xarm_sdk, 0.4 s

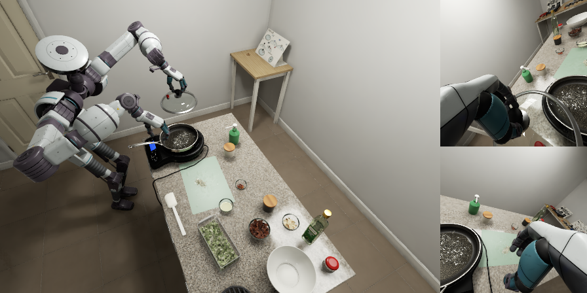R 641 -301 1237, -1 1 -100, 98 -18 -1, 52, tips 21 22 153, 33 95 155, 9 94 154. L 681 130 1243, 0 0 -100, -100 9 0, 32, tips 21 -30 153, 34 -82 155, 8 -81 154. Base. Camera 996 -1203 2128, -1 68 -73, 100 3 1
right.set_servo_cartesian([640.8, -301.3, 1236.6, -179.5, -0.3, 79.5])
right.set_gripper_position(373)
right.move_thumb(21.0, 21.7, 152.9)
right.move_index(33.4, 94.6, 154.6)
right.move_middle(8.9, 94.2, 154.2)
left.set_servo_cartesian([681.2, 129.9, 1243.4, -179.8, 0.0, -95.0])
left.set_gripper_position(228)
left.move_thumb(21.1, -29.5, 153.0)
left.move_index(33.8, -82.4, 154.6)
left.move_middle(8.3, -81.3, 154.2)
base.move(0.0, 0.0, 0.0)

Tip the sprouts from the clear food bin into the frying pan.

right.set_servo_cartesian([639.5, -301.8, 1237.4, -179.6, -0.3, 79.5])
right.set_gripper_position(372)
right.move_thumb(21.0, 21.4, 153.2)
left.set_servo_cartesian([679.8, 129.4, 1246.7, -179.8, 0.1, -95.0])
left.set_gripper_position(121)
left.move_thumb(23.7, -60.4, 143.1)
left.move_index(31.3, -64.6, 148.7)
left.move_middle(8.0, -68.1, 149.0)
base.move(0.3, -62.7, 0.5)
